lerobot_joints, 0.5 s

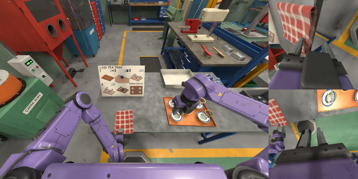R joints 79 74 111 137 53 124 19, 350 -237 1086, 0 0 -100, 2 -100 0, 27. L joints 81 6 31 124 -131 -105 96, 304 100 791, 65 2 -76, -76 -3 -65, 67. Torso joints 830. Base. Head 0 50. Camera 127 0 1541, 64 0 -77, 0 -100 0
{"right_j1.pos": 79.2, "right_j2.pos": 74.1, "right_j3.pos": 111.3, "right_j4.pos": 137.3, "right_j5.pos": 53.1, "right_j6.pos": 123.8, "right_j7.pos": 18.7, "right_grip.pos": 28, "left_j1.pos": 81.1, "left_j2.pos": 6.3, "left_j3.pos": 30.9, "left_j4.pos": 124.2, "left_j5.pos": -130.5, "left_j6.pos": -104.7, "left_j7.pos": 95.6, "left_grip.pos": 72, "t1.pos": 829.6, "forward.pos": 0.0, "left.pos": 0.0, "turn_left.pos": 0.0, "pan.pos": 0.1, "tilt.pos": 50.0}

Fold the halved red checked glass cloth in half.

{"right_j1.pos": 79.2, "right_j2.pos": 74.1, "right_j3.pos": 111.3, "right_j4.pos": 137.3, "right_j5.pos": 53.1, "right_j6.pos": 123.8, "right_j7.pos": 18.7, "right_grip.pos": 28, "left_j1.pos": 79.4, "left_j2.pos": 5.8, "left_j3.pos": 30.9, "left_j4.pos": 124.9, "left_j5.pos": -129.5, "left_j6.pos": -107.3, "left_j7.pos": 97.5, "left_grip.pos": 71, "t1.pos": 829.5, "forward.pos": 0.0, "left.pos": 0.0, "turn_left.pos": 0.0, "pan.pos": 0.2, "tilt.pos": 50.0}
